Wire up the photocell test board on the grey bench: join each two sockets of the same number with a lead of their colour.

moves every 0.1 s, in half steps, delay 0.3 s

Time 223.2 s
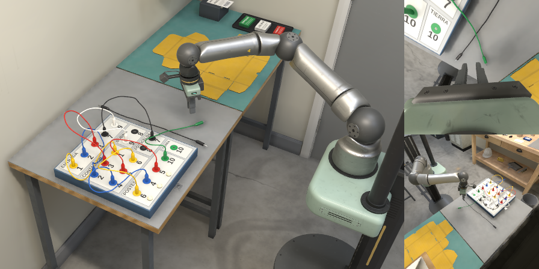C542 R509794605513599503473500596020e589739626

R506514506e495490491
R503508501e498490494
hold
hold
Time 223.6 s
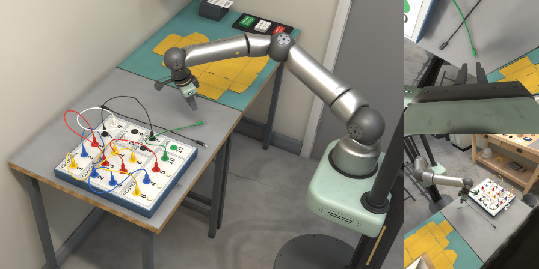C542 R511798613531595511464501593020e582736619

R500500500500500500500
R500500500
R500502500
R503510501502496495500
R506522504506492485500
R511544509512488475500e461514467
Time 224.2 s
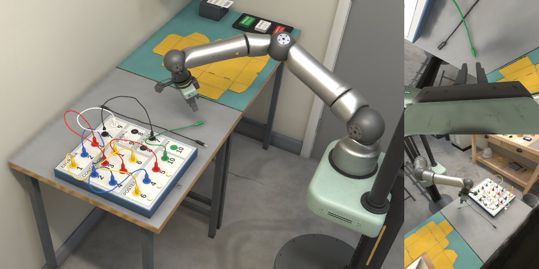C542 R512800613532594513463500593020e582735619

R515560514516482467500e451514451
R515562514517482469500e452514447
R515558514514484474500e458516453
R514546510509490484500e476516474
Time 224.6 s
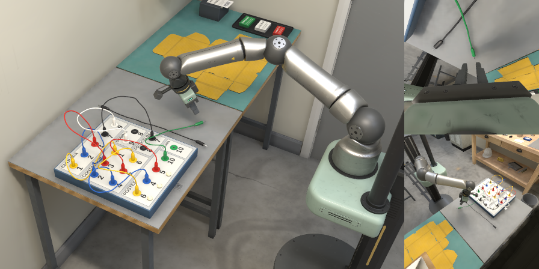C542 R513804614538591517460500592020e577737615

R511536507506496494500
R508526506
R503516503500500500500
R503506501
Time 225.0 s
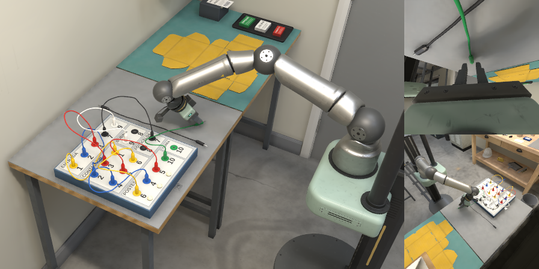C542 R516818617554577533448500586020e569740606

R503502501500500500480
hold
hold
hold
